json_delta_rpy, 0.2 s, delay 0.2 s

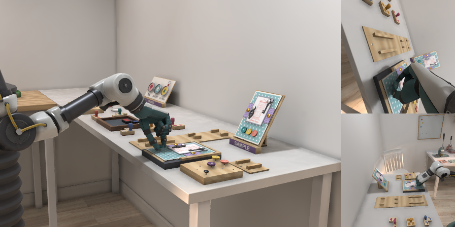R 493 -349 42, 10 -41 -91, 97 24 0, 9, tips 15 29 124, 15 64 125, 6 44 71, -10 41 63, -21 39 57. Base. Camera -246 -1261 379, 64 74 -20, 76 -65 1

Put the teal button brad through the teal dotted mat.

{"arm": {"position": {"x": -0.2, "y": -0.6, "z": 0.3}, "grip": 0.06}}
